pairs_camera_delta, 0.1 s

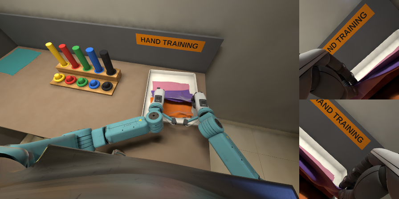R 243 2 637, 6 -1 100, 9 -100 -1, 0, tips 14 32 124, 21 45 124, 5 44 124. L 58 -17 649, 6 -1 100, -9 100 2, 1, tips 14 -40 124, 21 -54 125, 4 -59 124. Base. Head 9 57. Camera 1412, 0 -54 -84

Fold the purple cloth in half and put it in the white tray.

R: position x=-1 y=+14 z=+3 rotation rx=+0.4 ry=+0.0 rz=+0.0 thumb thumb_x=+2 thumb_y=+7 thumb_z=-2 index index_x=-1 index_y=-4 index_z=-2 middle middle_x=+0 middle_y=-1 middle_z=-1 | L: position x=-1 y=+14 z=+3 rotation rx=+0.4 ry=-0.2 rz=+0.2 grip=-1 thumb thumb_x=+2 thumb_y=-7 thumb_z=-2 index index_x=-1 index_y=+5 index_z=-2 middle middle_x=+0 middle_y=+1 middle_z=-1 | base forward=+0 left=+0 turn_left=+0.0 | head pan=-0.2 tilt=+0.0
